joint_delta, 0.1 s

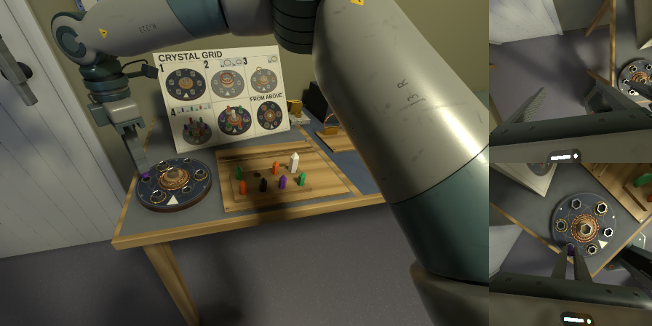R joints 125 -6 -112 77 -49 77 -48, 558 145 67, 0 -1 -100, -87 -49 0, 15. L joints 135 40 -121 68 -60 104 -158, 639 405 214, 0 0 -100, 0 -100 0, 128. Torso joints 459. Base. Head -12 38. Camera 140 -15 369, 77 -17 -62, -21 -98 0

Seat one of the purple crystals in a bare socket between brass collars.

R497499499502497494502485 B500500500
